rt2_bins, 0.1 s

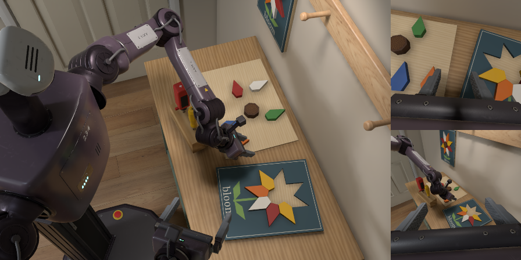R 424 -53 487, 14 91 -39, 99 -10 14, 110. L 470 341 105, 53 37 -76, 58 -82 0, 56. Base. Camera 525 -348 1340, -17 49 -86, 96 26 -4

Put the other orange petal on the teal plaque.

0 128 128 128 128 128 128 0 118 137 123 125 130 145 126 128 128 128
